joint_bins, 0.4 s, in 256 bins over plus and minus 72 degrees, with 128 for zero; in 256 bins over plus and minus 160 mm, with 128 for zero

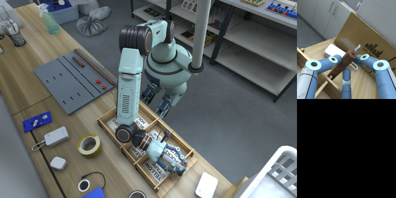R joints -32 51 86 87 67 -58, 359 530 116, -34 90 -26, 93 36 5, 27, tips 0 -20 148, 18 13 147, -19 11 147. Torso joints 199. Base. Camera 604 620 810, -41 -47 -78, -75 66 0

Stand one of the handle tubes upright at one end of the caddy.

128 128 128 127 128 129 107 128 112 126 140 133 127 118 135 128 128 128 128 128
